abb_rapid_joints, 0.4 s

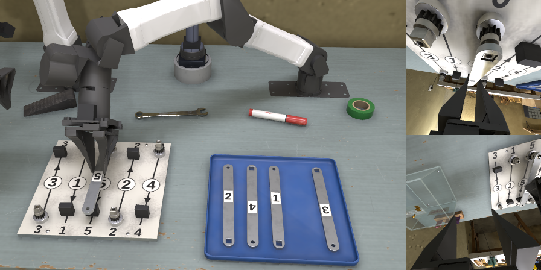R joints -10 6 87 73 87 -8, 369 -352 991, 26 0 -97, 2 100 1, 75. L joints 60 58 39 57 126 50, 410 -155 871, 68 0 -73, 2 100 1, 19. Camera 992 74 1468, -75 -4 -66, -4 100 -1
T_ROB_R: MoveAbsJ [-9.9,5.7,86.5,73.1,87.4,-8.3], vmax, fine, tool0;
T_ROB_R: g_MoveTo 75.0;
T_ROB_L: MoveAbsJ [59.8,58.3,39.0,57.2,126.1,50.2], vmax, fine, tool0;
T_ROB_L: g_MoveTo 19.4;

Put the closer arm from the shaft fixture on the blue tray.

T_ROB_L: MoveAbsJ [59.7,60.7,30.3,63.6,125.7,50.1], vmax, fine, tool0;
T_ROB_L: g_MoveTo 9.4;
